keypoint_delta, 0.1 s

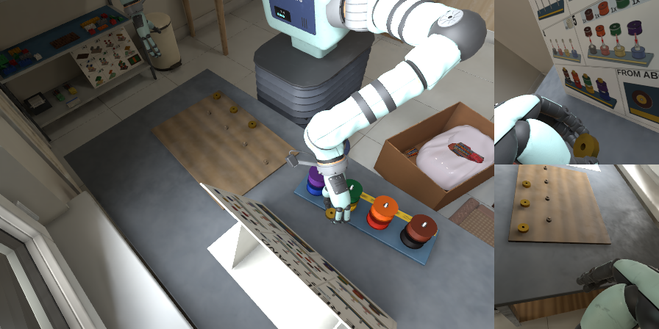R -363 599 1019, 30 89 33, 2 34 -94, 81, tips 13 -10 103, 18 89 104, 3 90 105. L 154 659 345, 0 100 0, -39 0 92, 19, tips 13 -23 104, 20 -56 105, 5 -54 105. Base. Camera 1500, -6 80 60, 100 7 0

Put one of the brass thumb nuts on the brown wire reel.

R500500500t500500500i500500500m500500500 L549489482506500485494500513t501488496i499508498m501505498 B500500500
